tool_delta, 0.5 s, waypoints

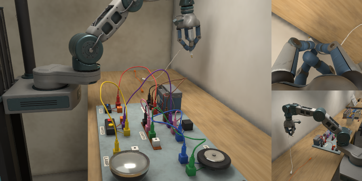R 264 168 1175, 15 99 5, -1 -5 100, 0, tips 0 -20 157, 10 0 157, 0 -23 109, -10 0 157. Base. Camera 1247, 0 32 95, 100 -1 0

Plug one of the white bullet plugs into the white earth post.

R441392503502489523500t500501500i498500499m500500500r502500499 B500500500
